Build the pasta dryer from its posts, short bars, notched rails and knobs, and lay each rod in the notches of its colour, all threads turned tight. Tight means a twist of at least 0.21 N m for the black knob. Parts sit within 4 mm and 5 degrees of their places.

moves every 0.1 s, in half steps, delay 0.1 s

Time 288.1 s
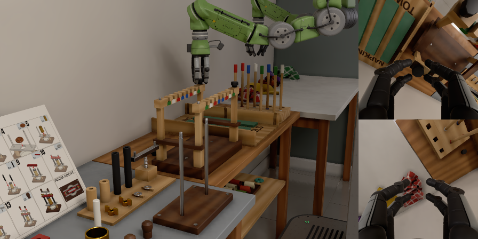C515 R600565816497600498411496455033t518475647i518525647m482524646r482475647e650525761 L519569652500600497520497402025t518520647i518480647m482480646r482520646e593529648

L503500500500386503500e498498501
L502498499500386503500e498498501
L502498499500386503500e498500501
L503498498500386503500t500498500i500502500m500502500r500498500e498500501
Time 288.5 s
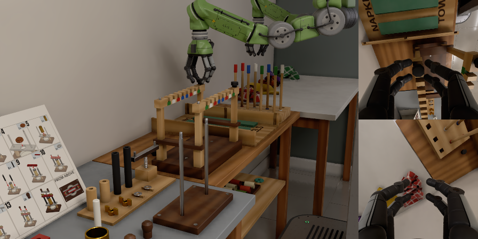C515 R600565816497600498411496455033t518475647i518525647m482524646r482475647e650525761 L519569652501600498586498449025t518520647i518480647m482480646r482520646e592529648

L502498499500386503500t500493498i500509498m500509498r500491498e498502501
L502500499500386503500t500496500i500505500m500505500r500496500e500502500
L502500499500388503500t500493498i500510497m500510497r500490497
L503498500500412503500t500500501i500500501m500500501r500500501
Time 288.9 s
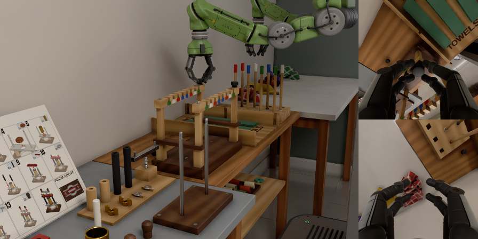C515 R600565816497600498411497455033t518475646i518525647m482524646r482475647e650525761 L519569652501600498596500528014t518515646i518485646m482485646r482515646e592529648

L502498499500454503500t500497501i500503501m500503501r500497501
L502498499500490500500t500498501
L503498498500504500500t500495500i500504500m500504500r500496500
L502498499500530500500t500495500i500505500m500505500r500495500
